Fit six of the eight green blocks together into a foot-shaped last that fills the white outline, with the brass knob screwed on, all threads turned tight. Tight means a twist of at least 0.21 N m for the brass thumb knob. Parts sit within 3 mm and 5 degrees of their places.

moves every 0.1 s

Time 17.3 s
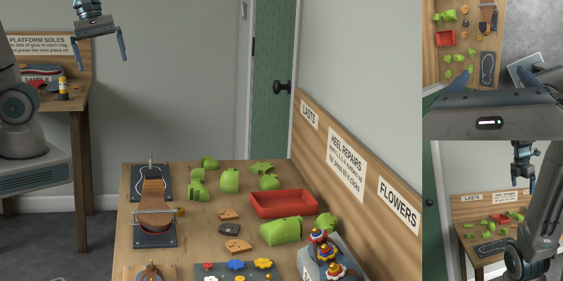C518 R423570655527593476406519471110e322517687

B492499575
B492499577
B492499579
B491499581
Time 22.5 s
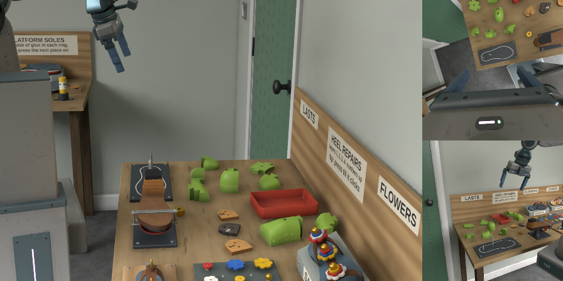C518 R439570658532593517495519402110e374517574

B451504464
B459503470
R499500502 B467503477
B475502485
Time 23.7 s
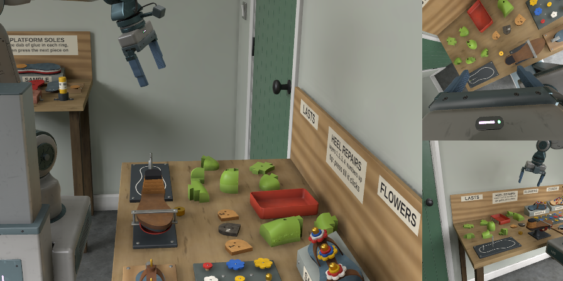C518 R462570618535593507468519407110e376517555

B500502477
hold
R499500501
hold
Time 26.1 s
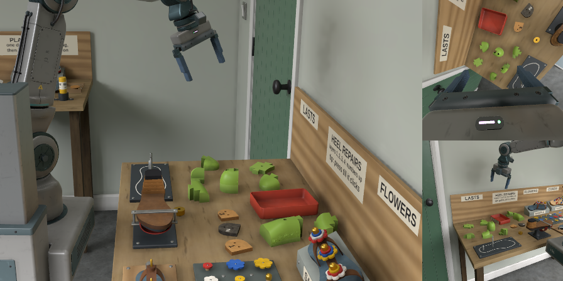C518 R496575658537593505423533446110e406516597

R534527542508516503500e540518536
R533531544509516503500e539522536
R532536542510517503500e539526533
R531539539510517504500e538529531
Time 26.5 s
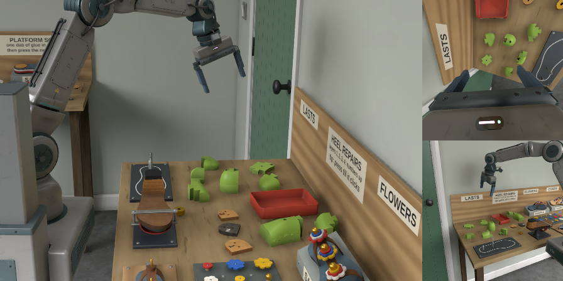C518 R511589676533594508410534472110e423526613

R530542537510517505500e538532529
R529544534510517505500e537535525
R527545530510517505500e535536523
R525546527509517506500e533538519
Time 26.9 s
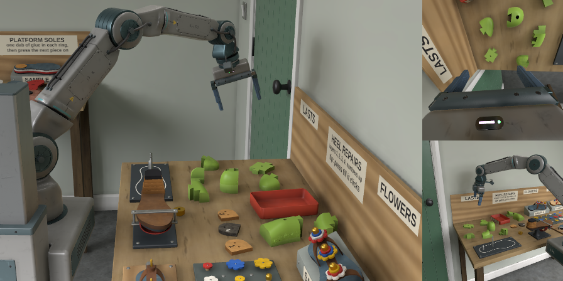C518 R523608691528595513404528500110e439541625

R523546524509516506500e532538516
R522546520509516506500e528538512
R519544516509516506500e525537510
R516542513508515506500e522535508
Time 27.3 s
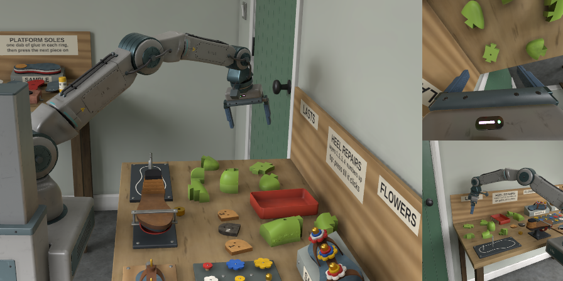C518 R532628699522596519405517526110e452558631

R515539510507514506500e520534506
R513535508507513506500e517531504
R511532506506511505500e514528503
R509528505505510504500e512525502
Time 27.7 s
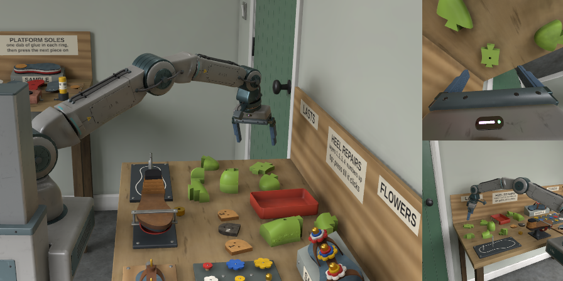C518 R538643702518595524411506544110e459572633

R508523503504509503500e510520501
R506518502503507503500
R504514501502505502500
R502509501502503501500
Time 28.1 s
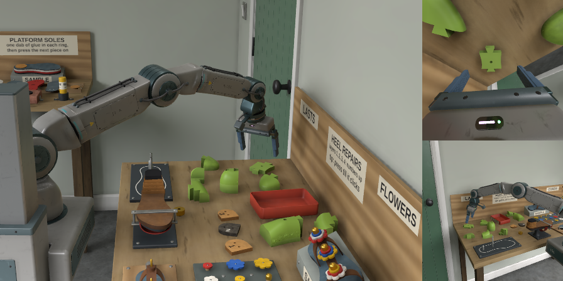C518 R540650703517595526415501553110e463580633

R501504500501502501500
hold
hold
hold
hold
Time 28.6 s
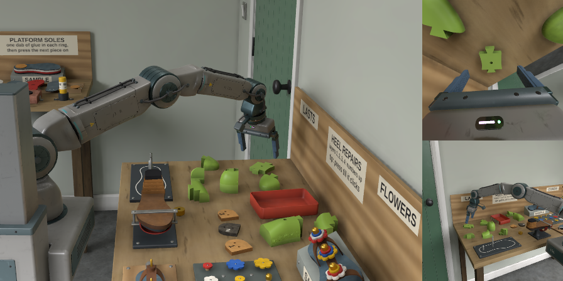C518 R540651703517595526416500554110e463581633

R501510501500499500470
R503520501
R504528501501499500500
R503528501
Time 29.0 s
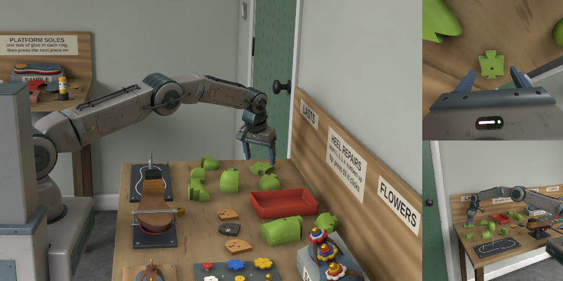C518 R541659703516595527415499553080e464585634

R501522501
R500514501
R500506500
hold
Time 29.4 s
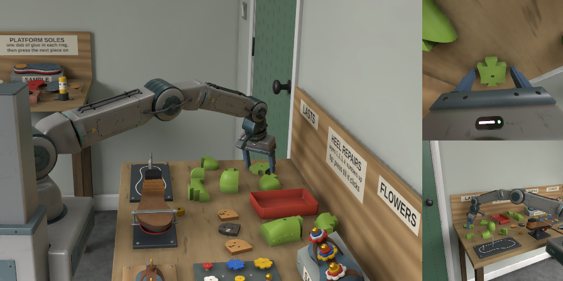C518 R541665704516595527415499553080e465589634

hold
R500500500500500500464
hold
hold
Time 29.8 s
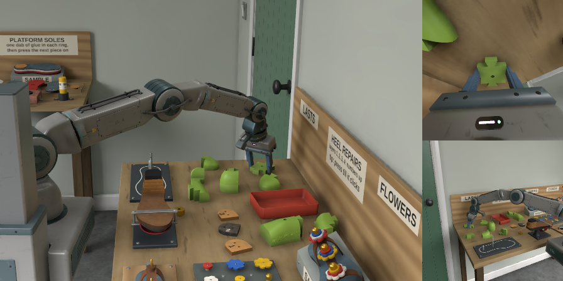C518 R542665704516595527415499553058e465590634

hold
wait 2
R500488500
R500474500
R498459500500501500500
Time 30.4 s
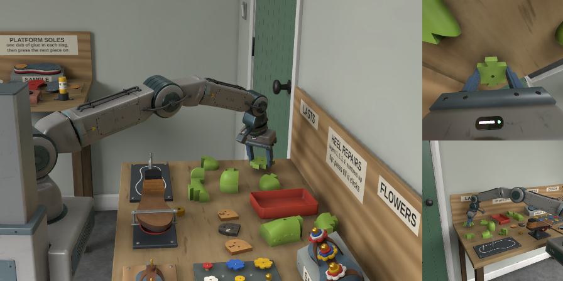C518 R542658704516595527415499553057e465587634

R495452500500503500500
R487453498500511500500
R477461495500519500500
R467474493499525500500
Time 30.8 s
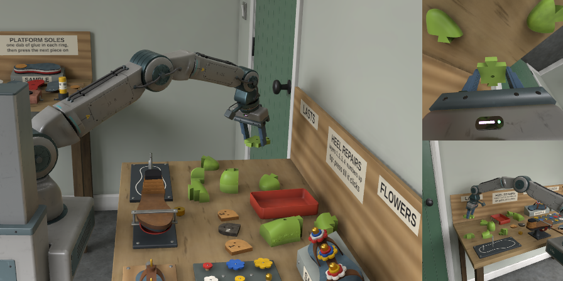C518 R534640702522595524428499569057e458569633

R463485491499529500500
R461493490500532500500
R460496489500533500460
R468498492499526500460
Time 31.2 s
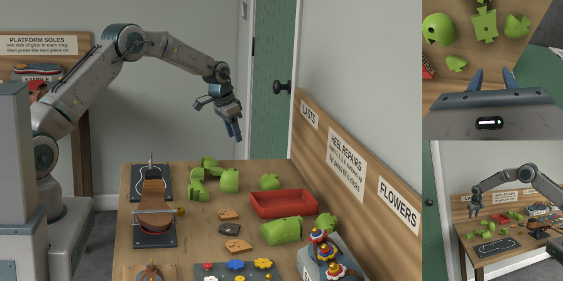C518 R518637698530595512466499594030e440552637

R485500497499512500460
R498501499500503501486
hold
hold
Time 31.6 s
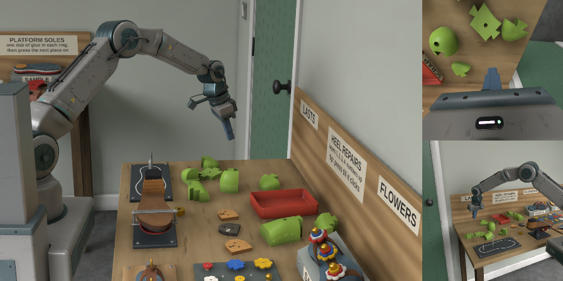C518 R516637697530595510472499596000e437550638

hold
R494505497500493499540
R487510493499486498540
R478516488499477498540
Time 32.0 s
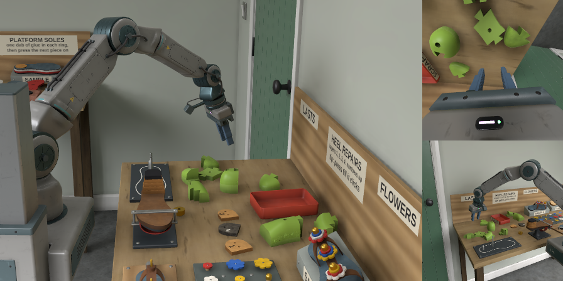C518 R512640696530594513459501591046e436548636

R472522487499471497540
R472526486499470497532
R474528488499472497500
R480526491500479498500
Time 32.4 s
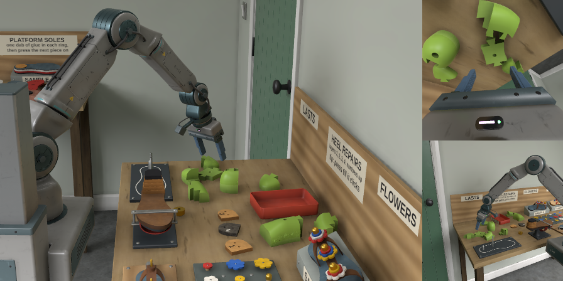C518 R501651690527593524425505566078e437542628

R487522494501487499500
R494514497
R499507499500499500500
hold
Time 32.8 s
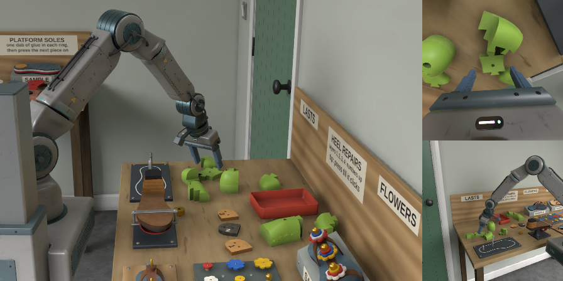C518 R498656689525593527420505560078e440542626

hold
hold
R501510500502499502500
R501519500504499503500
R502521500504500502500
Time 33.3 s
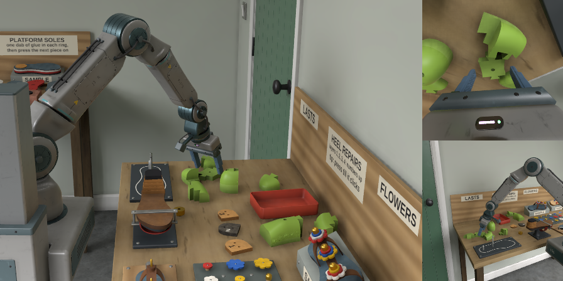C518 R499662689523593530420500560078e444545625

R500516500502500501500
R499508500
hold
hold
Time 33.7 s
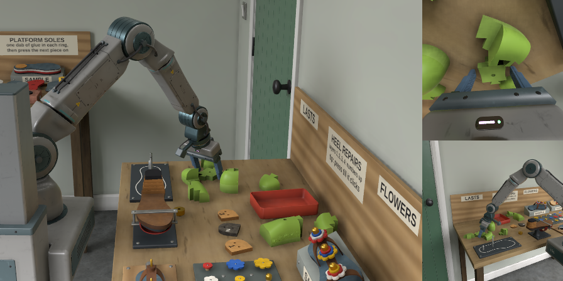C518 R499665689522592531420500559078e446547625

R500500500500500500466
hold
hold
hold
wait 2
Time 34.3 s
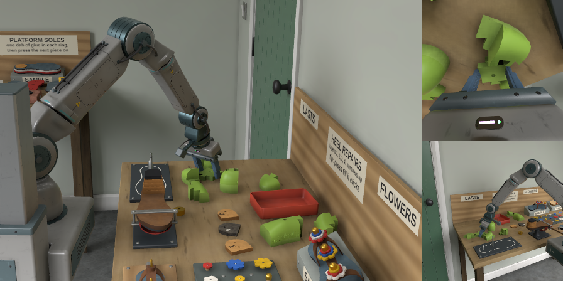C518 R499665689522592531420499560058e446547625

R500488500
R500475500
R499461500499499500500
R498454501497497502500
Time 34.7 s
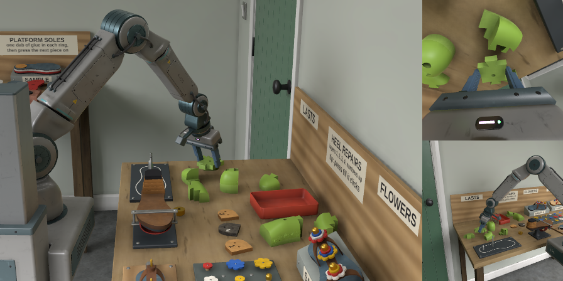C518 R499653689522593530419500558058e443542622

R494455503492493505500
R490464503486488508500
R487477504480483509500
R486488504476480509500
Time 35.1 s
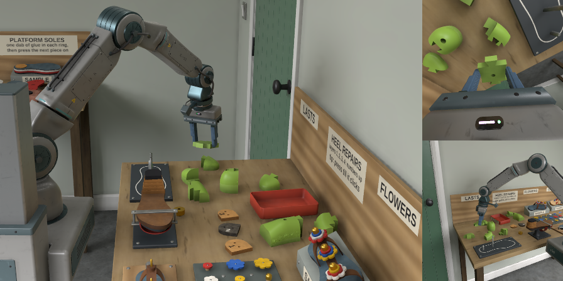C518 R494639690507599511409502541058e441541622

R485495505474479508500
R485499504473479507500
R486500503472478504500
R487499503472478502500
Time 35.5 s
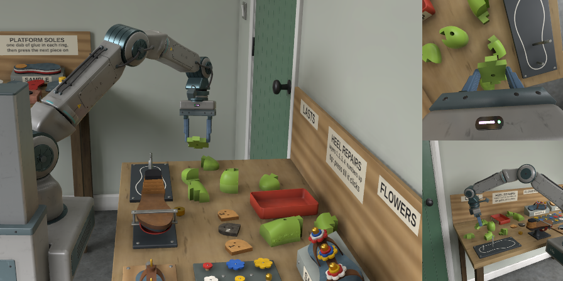C518 R488638692501596472400504509058e442554637

R488498503472479499500
R490497504472479497500
R491496505473478495500
R491496506474478493500
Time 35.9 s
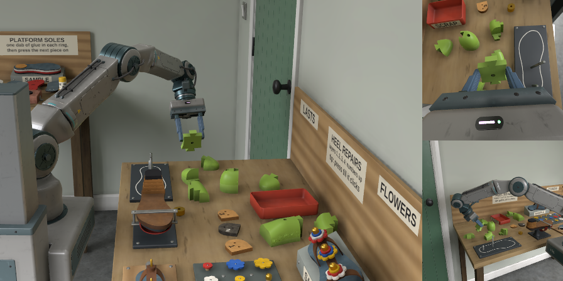C518 R484637694520577439403505475058e435568653

R492498506475479490500
R493500507476480489500
R494506507479482489500
R495513506483484490500
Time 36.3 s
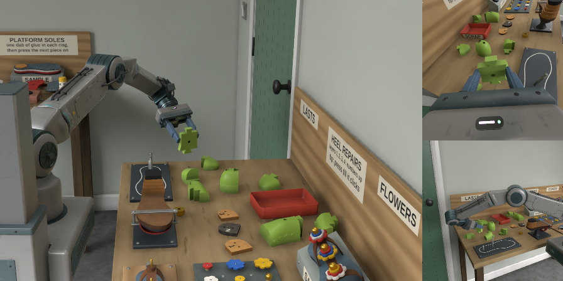C518 R481638697549549428415506447058e423577663

R497521505488489492500
R498527503493493495500
R499527501497496497500e501517505
R499524500e503515503
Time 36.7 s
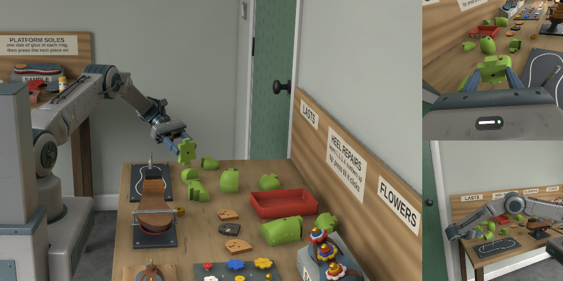C518 R480649699559538429421506438058e419585667

R500516500
R500507500
hold
hold
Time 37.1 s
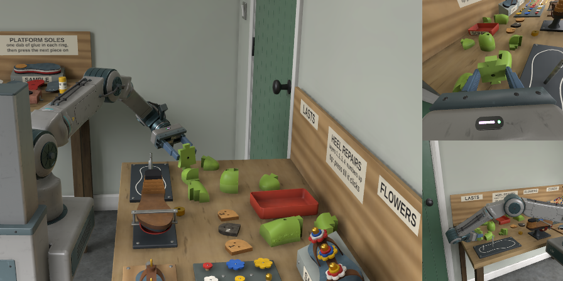C518 R480652699559538429421506438058e419588668

hold
R500504500499500499500
R500508500498500498500
R500509500499500498500
R500506500
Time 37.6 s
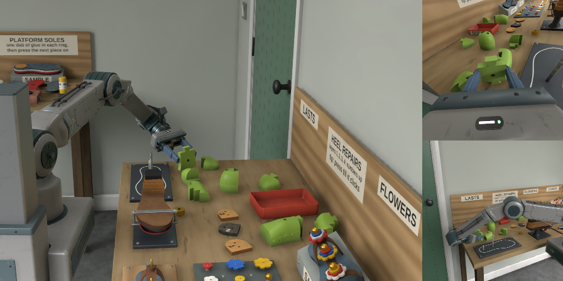C518 R480654699560536428421507439058e419591669

R500504500
R500505500
hold
hold
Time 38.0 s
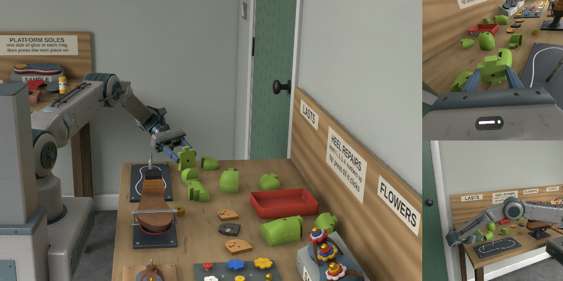C518 R480654699560535428422507438058e419592669

R500505500501500501514
hold
hold
hold
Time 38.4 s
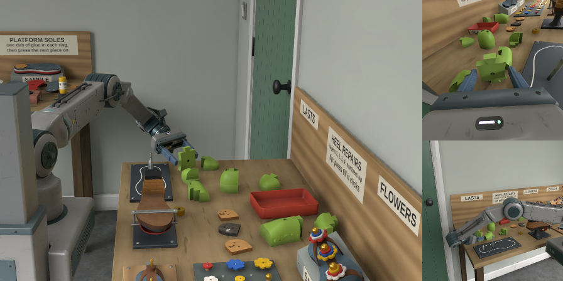C518 R480656699559536428421507439072e419592669

hold
hold
R500488500
R500474500
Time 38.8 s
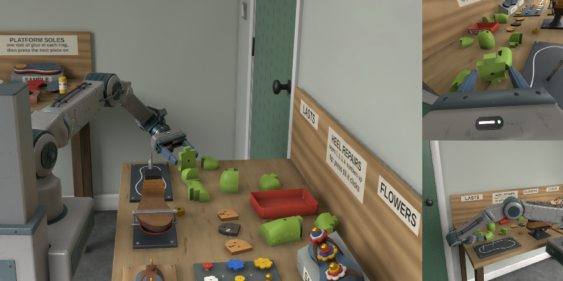C518 R480654699559536428421507439072e419591669

R500461500
R500457500501500501509
R501464499509499507500
R502477498518498514500
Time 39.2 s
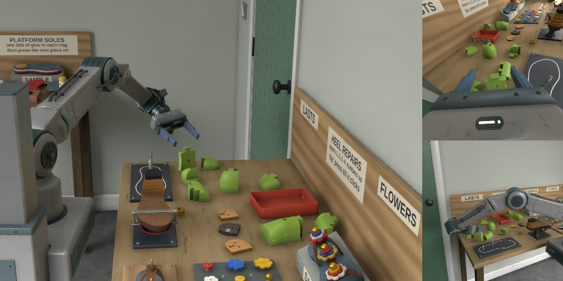C518 R480638699558542431422507438081e418576664

R503491497527498521500
R502501498533498525500
R501504499535498528500
R500504501536497529500
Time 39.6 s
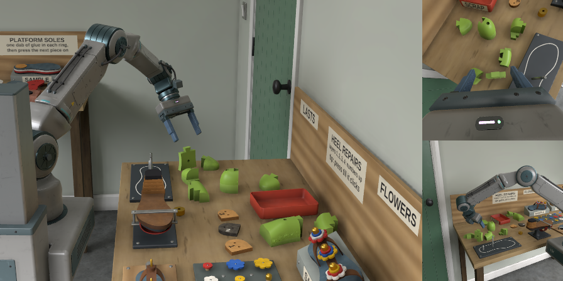C518 R481636698538584462421508439081e428552646

R500503502536497529500
R499500501536497529500
R499498501536497529500e546490435
R500496501536497529500
